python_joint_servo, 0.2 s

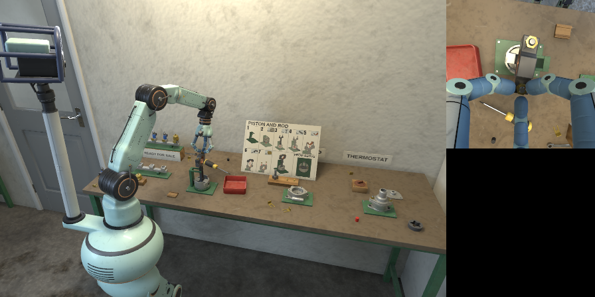R joints 24 27 85 -2 79 -89, 421 -205 206, -30 4 -95, 39 92 -8, 16, tips 0 -16 133, 14 8 133, -13 8 132. Torso joints 296. Base. Camera -882 -702 996, 84 25 -49, 27 -96 -3
arm.servo_j([0.412, 0.473, 1.491, -0.038, 1.372, -1.560])
arm.gripper.move(0.016)
arm.move_thumb(0.000, -0.016, 0.133)
arm.move_index(0.014, 0.008, 0.133)
arm.move_middle(-0.013, 0.008, 0.132)
torso.move(0.296)
base.move(0.000, 0.000, 0.000)

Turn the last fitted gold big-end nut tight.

arm.servo_j([0.411, 0.473, 1.491, -0.040, 1.371, -2.017])
arm.move_middle(-0.013, 0.009, 0.132)
